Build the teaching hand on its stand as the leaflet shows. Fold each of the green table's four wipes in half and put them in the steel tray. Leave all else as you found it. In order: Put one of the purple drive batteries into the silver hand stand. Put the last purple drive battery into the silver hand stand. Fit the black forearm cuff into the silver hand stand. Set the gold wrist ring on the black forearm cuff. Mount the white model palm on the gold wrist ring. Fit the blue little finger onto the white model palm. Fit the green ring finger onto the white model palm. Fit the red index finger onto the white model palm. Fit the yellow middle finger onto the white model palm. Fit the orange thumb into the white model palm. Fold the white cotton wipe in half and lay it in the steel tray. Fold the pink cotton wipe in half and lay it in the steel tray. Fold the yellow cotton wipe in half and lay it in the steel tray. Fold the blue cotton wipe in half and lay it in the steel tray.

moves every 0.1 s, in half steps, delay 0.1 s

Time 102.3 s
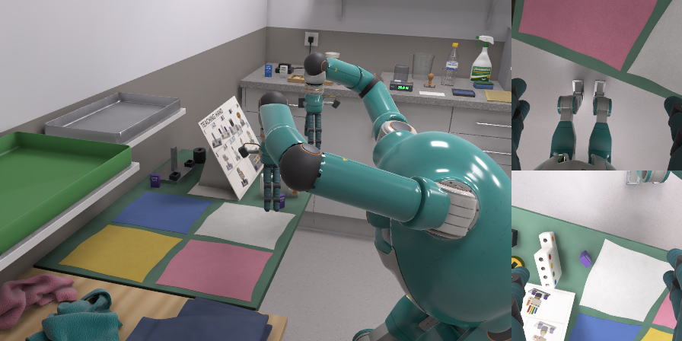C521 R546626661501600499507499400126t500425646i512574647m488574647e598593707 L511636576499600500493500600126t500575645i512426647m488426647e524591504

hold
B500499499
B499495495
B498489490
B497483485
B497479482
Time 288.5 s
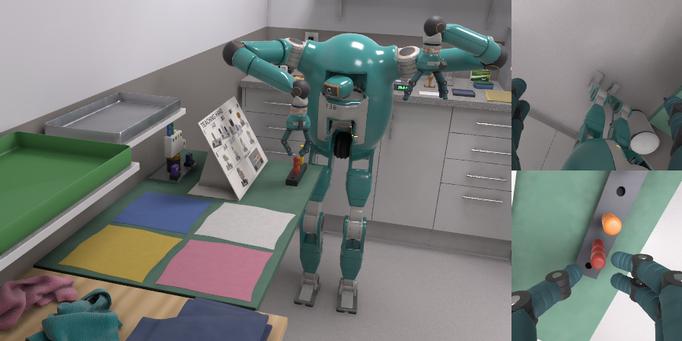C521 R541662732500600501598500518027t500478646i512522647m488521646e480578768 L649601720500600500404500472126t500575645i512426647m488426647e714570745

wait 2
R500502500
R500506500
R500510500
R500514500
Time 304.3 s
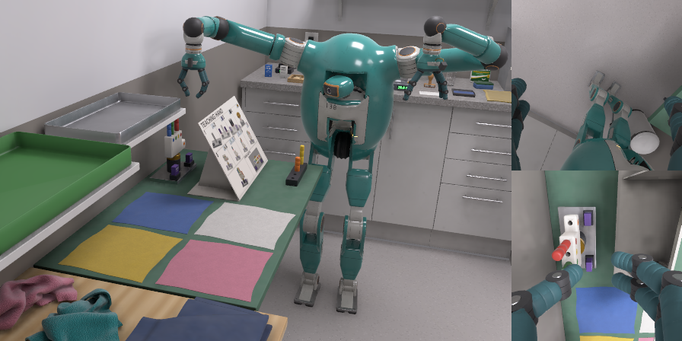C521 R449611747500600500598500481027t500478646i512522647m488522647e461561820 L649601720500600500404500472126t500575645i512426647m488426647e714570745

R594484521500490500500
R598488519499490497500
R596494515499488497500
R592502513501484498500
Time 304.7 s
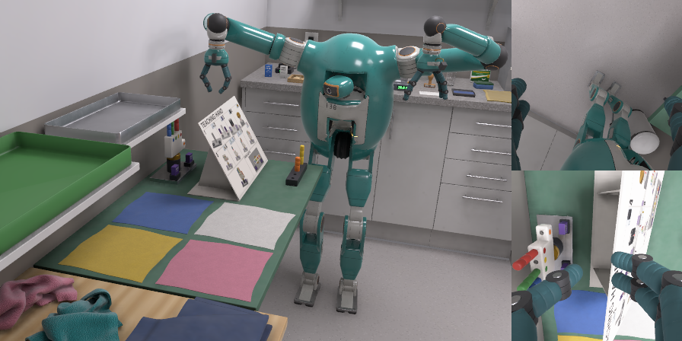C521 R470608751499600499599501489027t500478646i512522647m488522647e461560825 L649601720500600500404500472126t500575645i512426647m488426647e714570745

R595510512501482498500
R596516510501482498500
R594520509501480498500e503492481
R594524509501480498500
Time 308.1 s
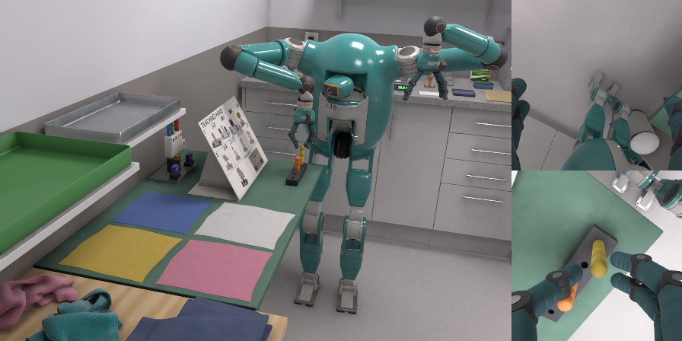C521 R549664761500600500593500537026t500478646i512521647m488521647e478584770 L649601720500600500404500472126t500575645i512426647m488426647e714570745

R500506500500498500500
hold
hold
Rt500505500i500495500m500495500
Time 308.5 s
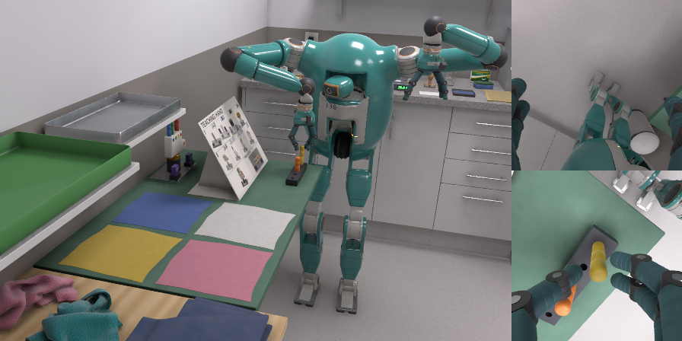C521 R549665761500600500592500538026t500478646i512521647m488521647e478584770 L649601720500600500404500472126t500575645i512426647m488426647e714570745

Rt500506500m500494500
Rt500506500i500494500m500494500
Rt500506500i500494500m500494500
Rt500506500i500494500m500494500
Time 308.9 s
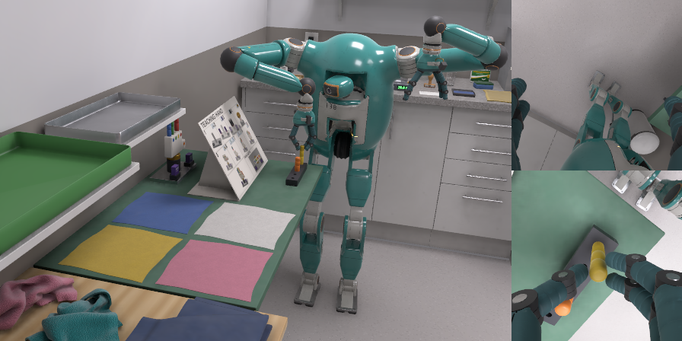C521 R549665761500600500592500538013t500485646i512514647m488514647e478584770 L649601720500600500404500472126t500575645i512426647m488426647e714570745

Rt500506500i500494500m500494500
Rt500500499i500499499m500494499
Rt500504498i500496498m500497498
Rt500509496i500493497m500495497
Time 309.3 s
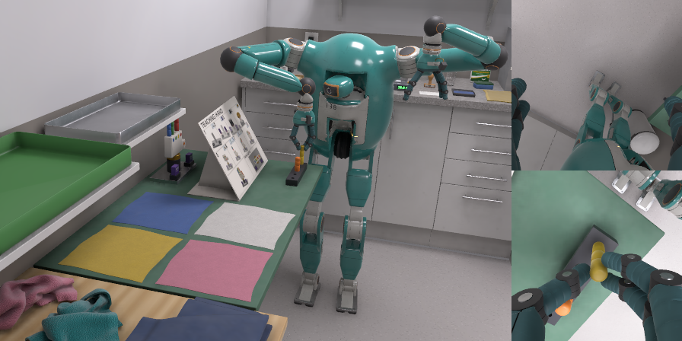C521 R549665761500600500592500538009t500486646i512512647m488510647e478584770 L649601720500600500404500472126t500575645i512426647m488426647e714570745

Rt500512495i500493497m500495497
Rt500510496m500494498
Ri500492497
hold
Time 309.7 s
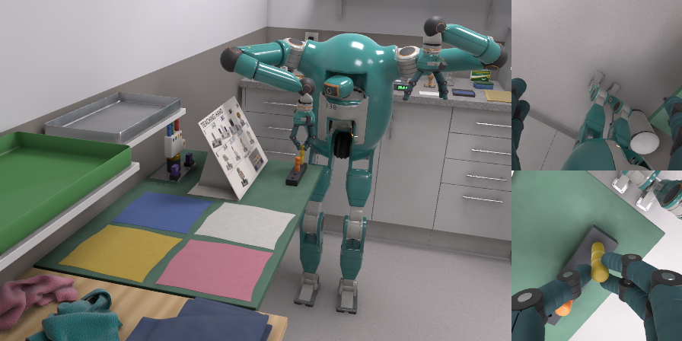C521 R549665761500600500592500538006t500488645i512512647m488510647e478584770 L649601720500600500404500472126t500575645i512426647m488426647e714570745

hold
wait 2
R500486500
R500470500500502500500
R500450500
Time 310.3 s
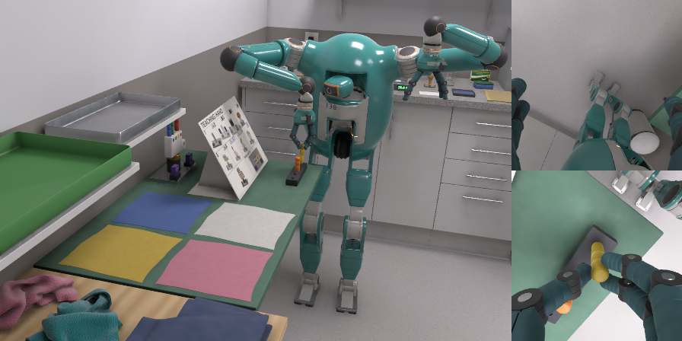C521 R549662761500600500593500538006t500488645i512512647m488510647e478582771 L649601720500600500404500472126t500575645i512426647m488426647e714570745

R498436499500502500500e496450509
R493420496500502500500e492436519
R487410494500504500500
R482406491500504500500
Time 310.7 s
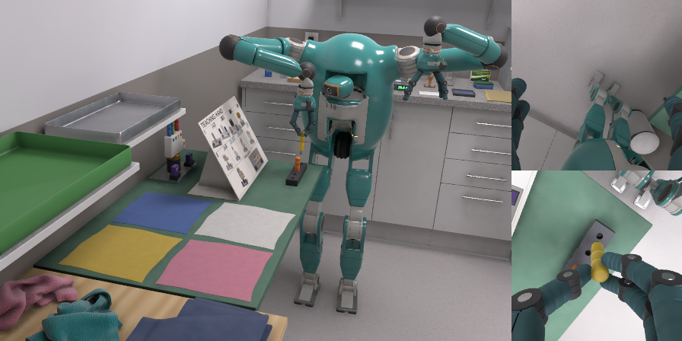C521 R547645760500600499593500536006t500488645i512512647m488510647e476570775 L650601720500600499404500472126t500575645i512426647m488426647e714570745

R476412489502504501500t500510496i500491497m500494497
R471418486502508501500t500511496i500490497m500493497
R463420483500512500500t500512495i500489496m500492497
R454422482500514500500
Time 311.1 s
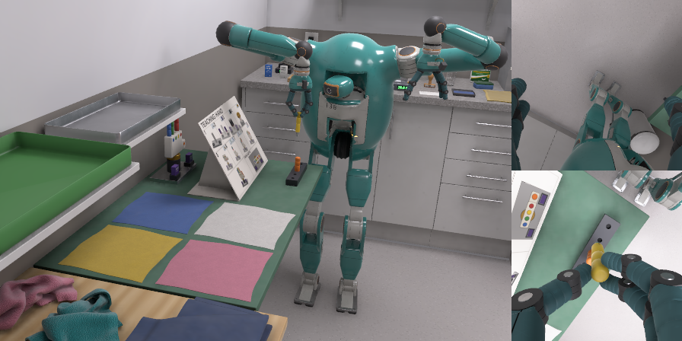C521 R541627757500600500595500530006t500488645i512512647m488510646e472560785 L649601719500600500404500472126t500575645i512426647m488426647e714570745

R447422479500514500500
R439424477500514500500
R432428477502514501500t500510496i500490496m500494497
R425432475502514501500t500508497i500491497m500495498
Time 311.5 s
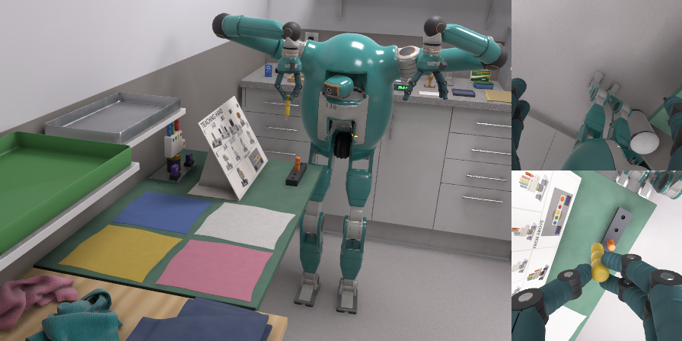C521 R528610752500600500598500520006t500488645i512512647m488510646e468555797 L649601720500600500404500472126t500575645i512426647m488426647e714570745

R423440476500516500500e490486544
R423450476500516500500t500510496i500490496m500494498
R420460476499514502500t500509496i500492496m500495498
R420472476501514503500i500491496
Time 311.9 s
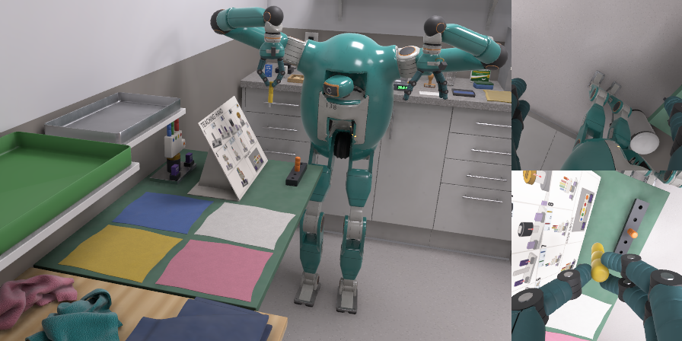C521 R511599747501600500600499509006t500488646i512512647m488510646e466554805 L649601720500600500404500472126t500575645i512426647m488426647e714570745

R419480478501514503500t500510496m500494498
R416486478500514500500
R412488478500514500500
R410490477499514502500
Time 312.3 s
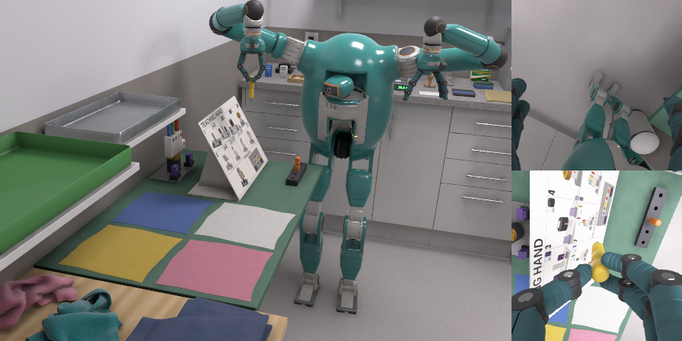C521 R493595742501600500600499498006t500488645i512512647m488510647e464555809 L649601720500600500404500472126t500575645i512426647m488426647e714570745

R409492478501514503500i500490496
R408494480499514502500
R407496482500514500500t500511495m500493497
R405498488500514500500i500489496
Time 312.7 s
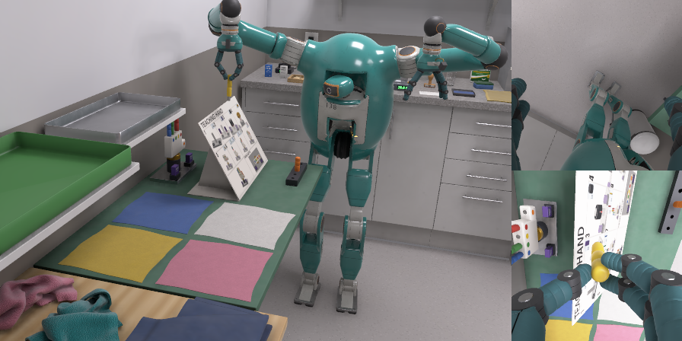C521 R472593737501600500599499487006t500488645i512512647m488510647e464557808 L649601720500600500404500472126t500575645i512426647m488426647e714570745

R407500492501514503500t500512495m500492497e501500496
R406504498501512503500e502498494
R404510504499508502500t500510495m500493497
R402518510499506502500t500509496i500490496m500494497
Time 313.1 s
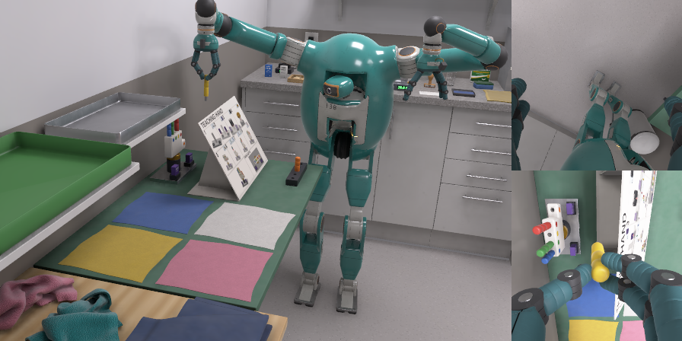C521 R451595736500600500598500479006t500488645i512512647m488510646e464557807 L650601719500600500404500472126t500575645i512426647m488426647e714570745

R407526513500506500500t500510496i500489496
R419532511500506500500t500512495m500493497
R430538509501506503500t500510496i500490496m500494498
R447546508501504503500t500509497i500491497m500495499
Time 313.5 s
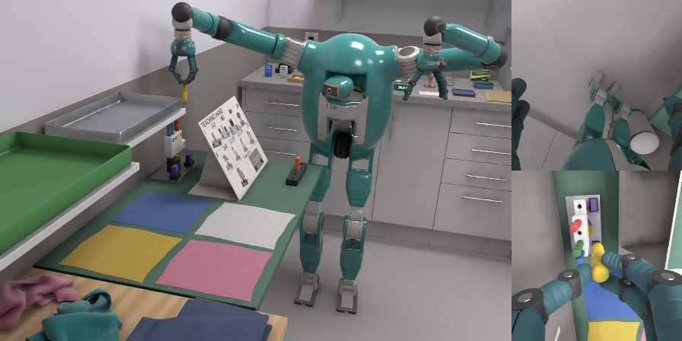C521 R433601739501600500597499475006t500488645i512512647m488510646e463560805 L649601720500600499404500472126t500575645i512426647m488426647e714570745

R462554506t500508497
R476550504m500495498
R486538503
R494520501
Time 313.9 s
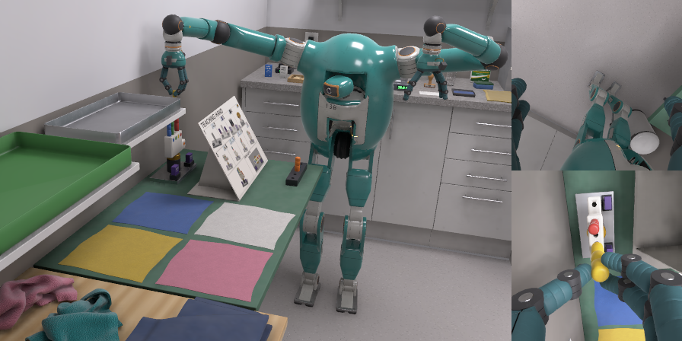C521 R427612740500600500597500474006t500488646i512512647m488510647e462564805 L649601720500600500404500472126t500575645i512426647m488426647e714570745

hold
hold
R500504500
R500510500
R499516502
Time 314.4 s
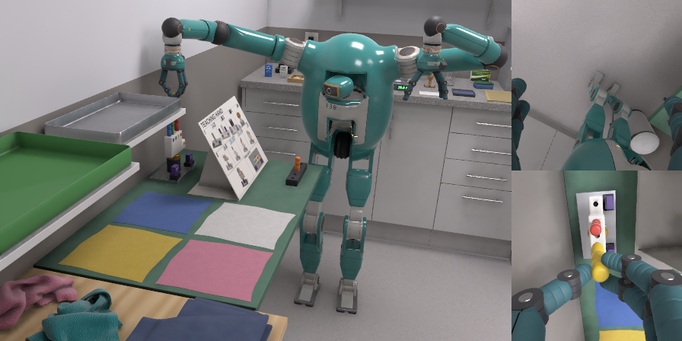C521 R427613740500600500597500474006t500488646i512512647m488510647e462565805 L649601720500600500404500472126t500575645i512426647m488426647e714570745

R497518501501500498500
R498522499
R499528497
R500526500499500497500
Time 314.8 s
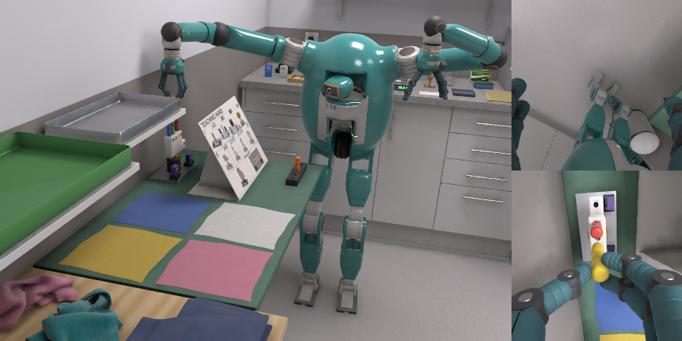C521 R426618740501600501597499474006t500488646i512512647m488510647e462566805 L649601720500600500404500472126t500575645i512426647m488426647e714570745

R499522502
R499516502
R500510500
hold
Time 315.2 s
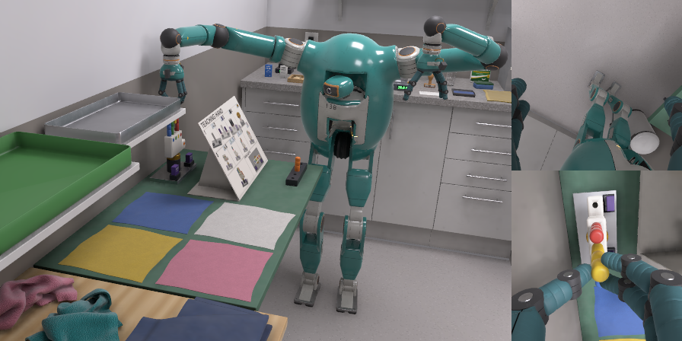C521 R426622740502600500596498474006t500488646i512512647m488510647e461568805 L649601720500600500404500472126t500575645i512426647m488426647e714570745

R500502500
hold
hold
hold
R501504498
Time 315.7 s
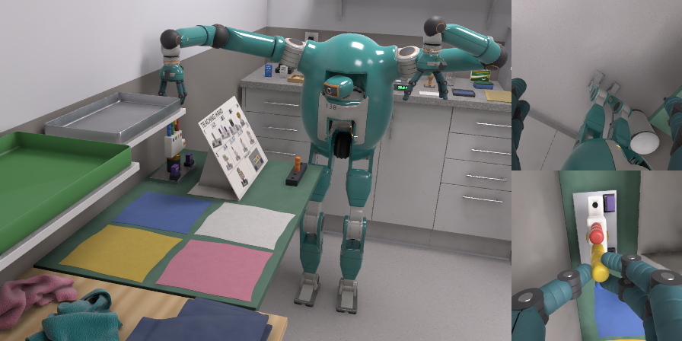C521 R426623740502600500596498474006t500488646i512512647m488510647e461568805 L649601720500600500404500472126t500575645i512426647m488426647e714570745

R501508498501500498500
R500510500
R500510500
R500506500
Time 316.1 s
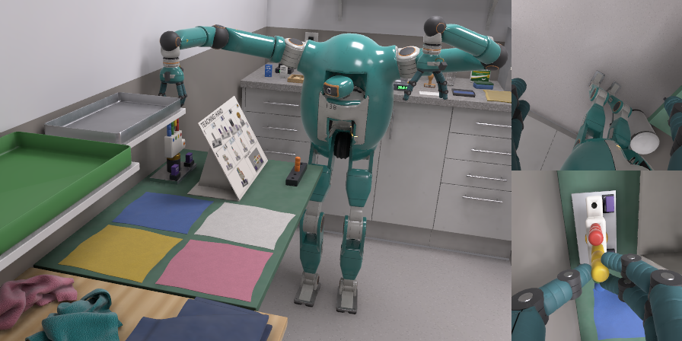C521 R426625740503600501596497474006t500488646i512512647m488510647e461568805 L649601719500600500404500472126t500575645i512426647m488426647e714570745

R500504500
R500504500
R500504500
R500504500
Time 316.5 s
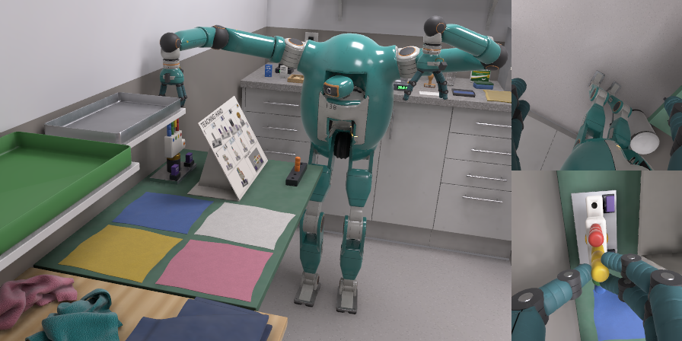C521 R426626740503600501596497474006t500488646i512512647m488510647e461569805 L649601720500600500404500472126t500575645i512426647m488426647e714570745

R500504500
R500504500
R500506500
R500506500
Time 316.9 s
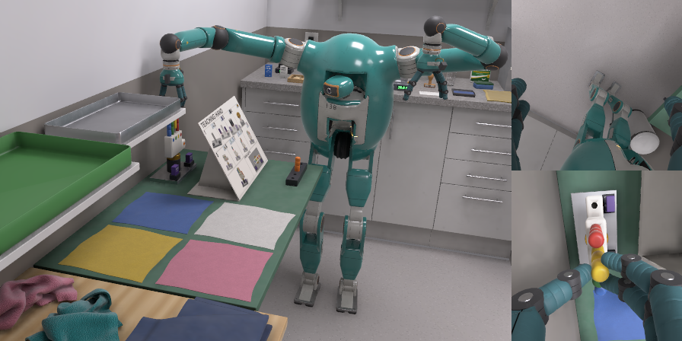C521 R426627740503600501596497474006t500488646i512512647m488510647e461569805 L649601720500600500404500472126t500575645i512426647m488426647e714570745

R500504500
R500504500
R500506500
R500508500
